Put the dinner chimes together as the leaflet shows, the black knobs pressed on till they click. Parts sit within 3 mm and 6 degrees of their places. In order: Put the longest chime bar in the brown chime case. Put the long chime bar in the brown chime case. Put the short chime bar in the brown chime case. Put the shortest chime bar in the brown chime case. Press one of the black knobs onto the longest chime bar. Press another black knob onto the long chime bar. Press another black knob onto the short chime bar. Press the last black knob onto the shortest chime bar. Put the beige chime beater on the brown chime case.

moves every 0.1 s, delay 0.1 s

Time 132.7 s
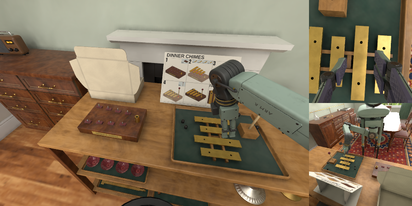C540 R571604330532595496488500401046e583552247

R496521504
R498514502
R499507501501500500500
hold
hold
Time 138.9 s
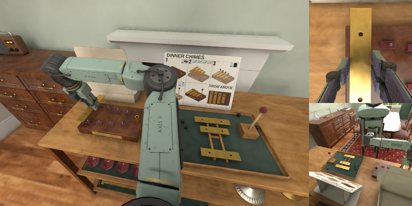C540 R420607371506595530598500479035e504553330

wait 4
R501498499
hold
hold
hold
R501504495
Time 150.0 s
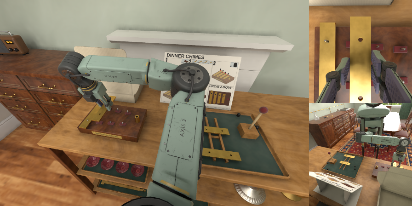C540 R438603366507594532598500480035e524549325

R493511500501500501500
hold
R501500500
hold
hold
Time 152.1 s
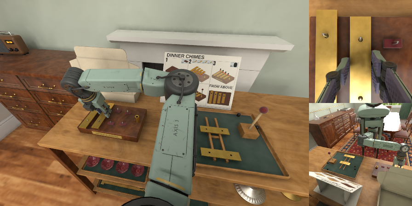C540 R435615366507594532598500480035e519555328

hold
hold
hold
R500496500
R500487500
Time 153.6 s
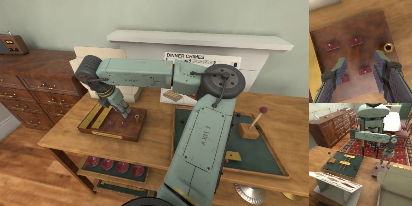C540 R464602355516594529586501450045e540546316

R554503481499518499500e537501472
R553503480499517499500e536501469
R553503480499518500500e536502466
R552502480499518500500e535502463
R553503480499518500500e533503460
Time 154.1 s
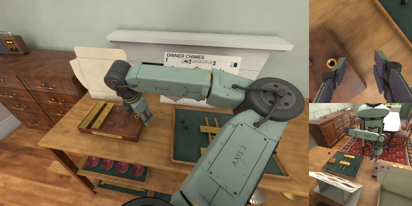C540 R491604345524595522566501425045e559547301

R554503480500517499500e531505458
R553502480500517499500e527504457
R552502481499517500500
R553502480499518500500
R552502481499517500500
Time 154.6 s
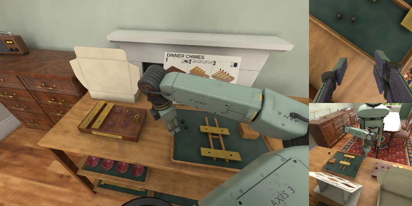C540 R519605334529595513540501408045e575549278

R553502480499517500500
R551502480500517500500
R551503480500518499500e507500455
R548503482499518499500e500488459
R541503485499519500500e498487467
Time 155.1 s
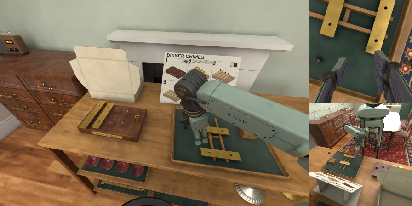C540 R546606323531595503510500400045e582552252

R532502488500519500500e498494479
R528505489500516500500
R532511488500509499500
R533516488500503499500
R525519491
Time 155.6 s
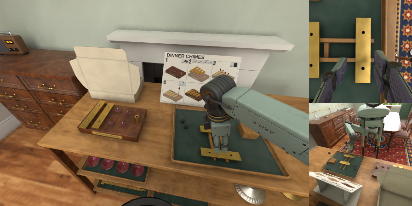C540 R564610317531595495484500401045e582550239

R513517495
R504511498
R501504499500500500500
hold
R499500501
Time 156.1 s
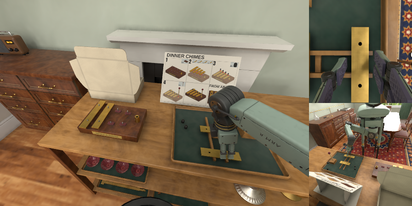C540 R569616314531595495484500401045e583554233

hold
hold
hold
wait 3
R499509500
R499518500
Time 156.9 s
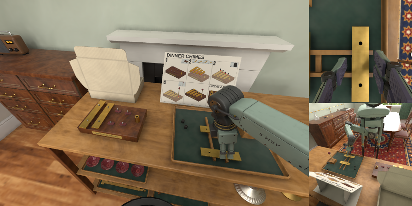C540 R568616315531595495484500401045e583554234

R500520500
R500516500
R499509500
hold
R500500500
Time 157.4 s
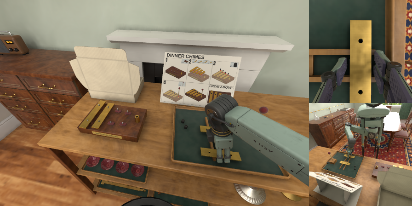C540 R568624315531595495484500401045e584558235

R500500500500500500478
hold
hold
hold
hold
hold
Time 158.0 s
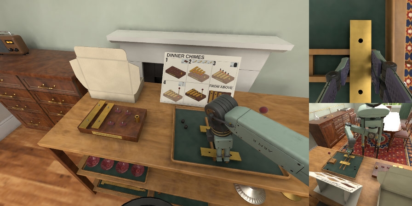C540 R568624315531595495484500401035e584558235

hold
hold
R500489500
R498478501
R486469505
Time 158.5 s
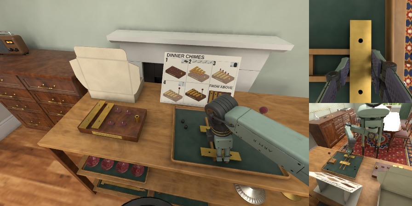C540 R568623315531595495484500401035e584557235

R473468510500499500500
R468475513500494500500
R469485513500488500500
R470492512500483500500
R467494513500481500500e500501521
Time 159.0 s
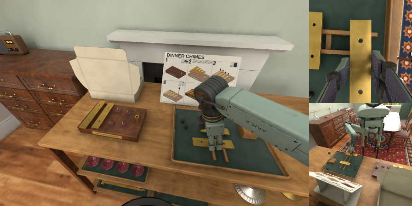C540 R556610320531595498493500400035e582550243

R460494516500480500500
R454495518500481500500
R450494520500481500500
R448494521500481501500
R448495520500481501500
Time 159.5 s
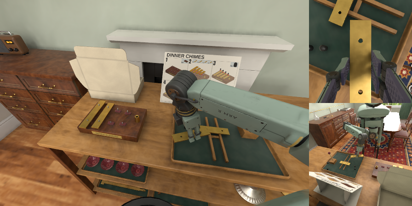C540 R535607328531595508527500404035e580547259

R448495520500481501500
R448494521501481500500
R447494521501481500500
R448495520500481500500e477499543
R447494521500480501500
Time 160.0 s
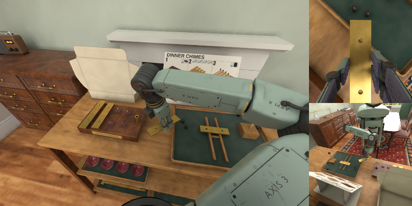C540 R508604339526595518558500418035e570543283

R448494521500481501500
R449494520501481500500
R449494520501481500500
R449495520501481501500
R454496518500481501500
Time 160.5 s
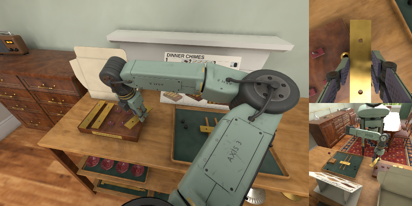C540 R480602350518595526583499444035e554543304

R460496516500480500500
R469497512501480500500
R475500510501482501500
R471504511500488501500
R467509513500495500500
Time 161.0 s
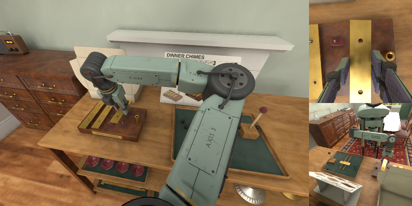C540 R461601358508595530597500475035e542545314

R472514511
R484516507
R494511502
R498505501
hold
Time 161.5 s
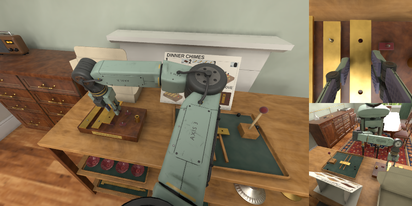C540 R449607362507595531598499480035e533548321

hold
hold
R501505499
R500511499499499501500e503511503
R500513499e503511503
R500512500500500500500
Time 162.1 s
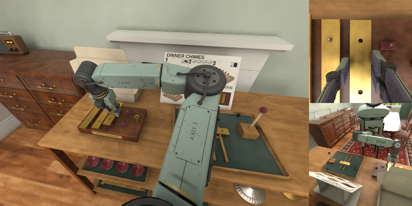C540 R449610362506595530598500480035e533550322

R500511499
R500509500
R500505500
R500501500
hold
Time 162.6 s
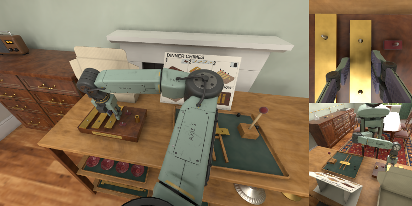C540 R449616362506595530598500480035e533553322

hold
R500501500500500500510
hold
hold
hold
R500494500
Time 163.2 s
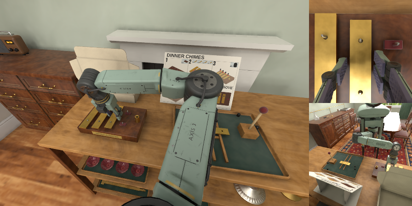C540 R449616362506595530598500480045e533553323

R500483500
R509474499
R524470497
R534475496500504500500
R534485496500510500500
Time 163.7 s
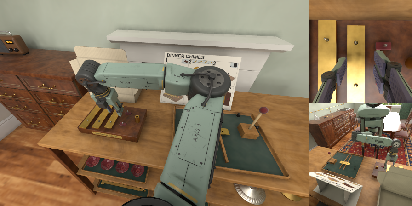C540 R453607362506595530598500480045e537549319

R532495496500515500500
R533499496500518500500
R539500496500519500500
R545501495499519499500
R552503494499520499500
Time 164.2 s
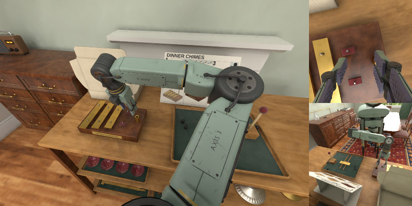C540 R471603359513595528590501456045e548545310

R553503493500519500500e529502473
R554502493500519500500e529503471
R555503493500520500500e527502470
R556503493499520499500e524501470
R555503493499519499500
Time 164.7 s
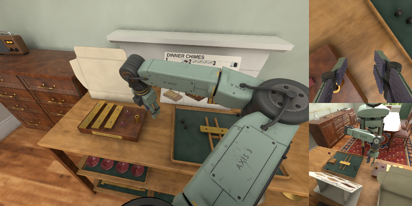C540 R499604356522595522569501427045e563546295

R554503493500519499500
R555503493500519499500
R555503493500520499500
R554502493500520500500
R553502493500519500500
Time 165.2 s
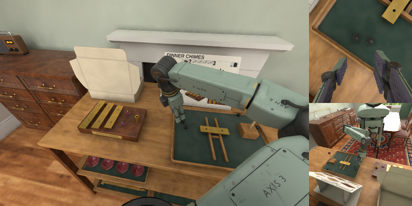C540 R528606352529595512539500408045e573546279

R555503492500519499500
R550503493500519499500
R545503494500519499500
R534503496500519500500e504504493
R527503496500519500500e502504498
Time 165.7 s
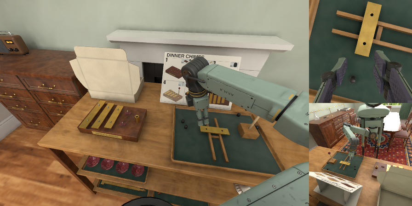C540 R554607348531595502506500400045e578547267

R527507496500515499500
R534513496500508499500
R532517496
R523520497
R511516499
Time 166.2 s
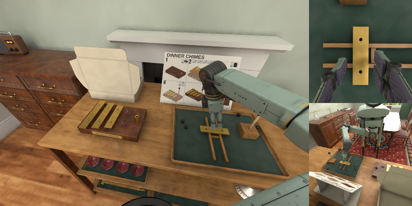C540 R571612346531595495484500401045e580551263

R503509500500500500500
R501503500
hold
R500500500
hold
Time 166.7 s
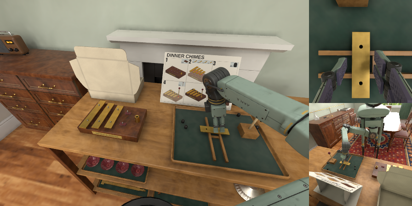C540 R574617345531595495484500401045e581553262

hold
R499508500
R499516499500500499500
R499518499
R499515500
R499508500
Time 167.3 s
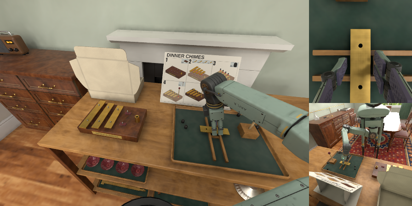C540 R573622345532595495484500401045e582555263

R499503500
hold
R500500500500500500478
hold
hold
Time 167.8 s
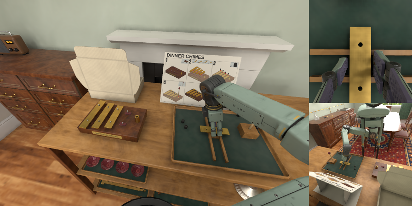C540 R573624345532595495484500401041e582556263

hold
hold
hold
hold
hold
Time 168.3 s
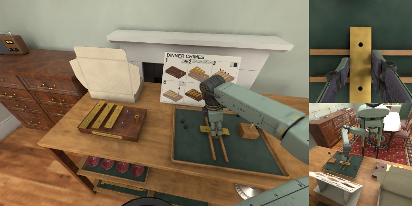C540 R573624345532595495484500401035e582556263

R500489500
R498478500
R485468502
R472467503500499500500
R468475504500494500500
R471486504500488500500
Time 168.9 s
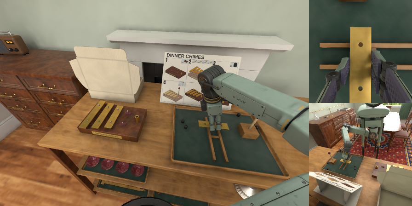C540 R567613346532595495485500401035e580550264

R473492504500484500500
R471494504500482500500
R465494505500481500500e498501509
R460495505500481500500
R456495506500481500500
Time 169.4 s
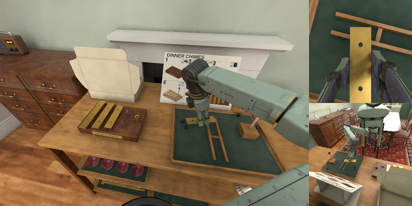C540 R551608348532595504513500401035e578548268

R453495506499480500500
R453494506499481501500
R453495506500481501500
R452495506500481500500
R453495506500481500500
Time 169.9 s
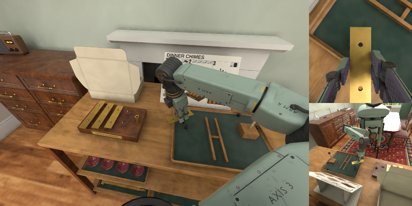C540 R527605351529595515546500411035e574546278

R452494506500481501500
R453494506500481501500
R452494506500481500500
R451495506500481500500
R453495506501482500500e480502526
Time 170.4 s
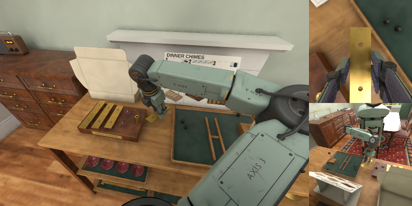C540 R502603355522595523574499433035e565545292

R454495505501481501500
R459496505500481501500
R466497504500481500500
R474498503500481500500
R477500502500482501500
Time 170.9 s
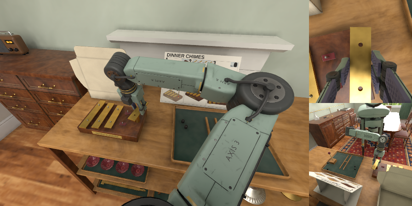C540 R480601358513595530592499461035e555545304

R472504503500487501500
R466509504500494500500
R470514504
R481516502
R494511500
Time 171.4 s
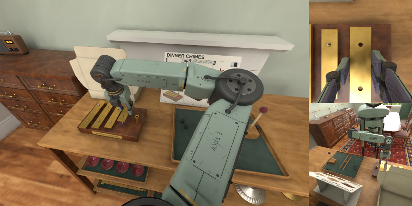C540 R465604360507595531598499479035e547547312

R499505500
R500500500
hold
hold
hold
R501505499500499500500
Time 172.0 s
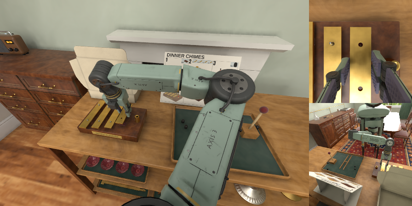C540 R463608360507595531598500479035e545548314

R501511499
R500514499
R500512500
R500510500
R500509500
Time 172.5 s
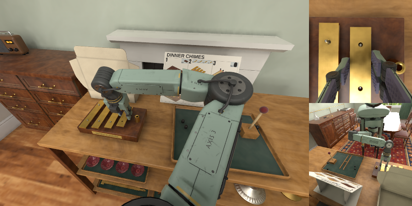C540 R463613360507595531598500480035e546551314

R500506499
hold
hold
hold
R500501500500500500510
hold
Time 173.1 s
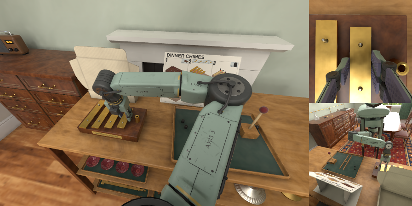C540 R463615359507595531598500480035e546552315

hold
hold
R500494500
R500484500
R508476501
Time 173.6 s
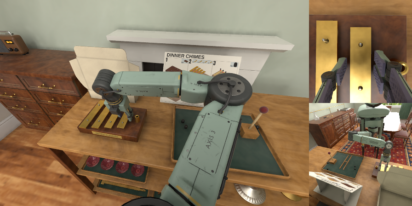C540 R463614359506595531598500480045e546552315

R522471501
R536475502500501500484
R546486502500502500500
R552497502500503500500e536509470
R555503502500504500500
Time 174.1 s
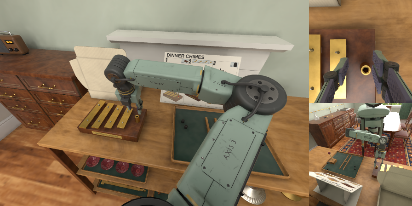C540 R479603360507595532598500478037e555548305

R554505503500503500500
R553505503499503499500
R555505502499503499500
R553506502500503500500
R553507502500503500500
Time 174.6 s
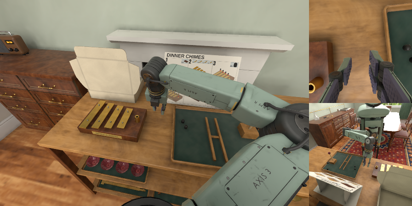C540 R508606361509595531596500473029e572554288

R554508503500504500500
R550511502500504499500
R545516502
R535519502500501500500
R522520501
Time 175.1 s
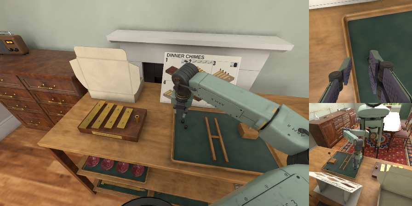C540 R534612362510595530595500468029e581560272

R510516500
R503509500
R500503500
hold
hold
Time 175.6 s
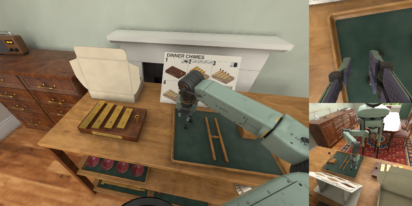C540 R538617362510595530595500468029e582564269

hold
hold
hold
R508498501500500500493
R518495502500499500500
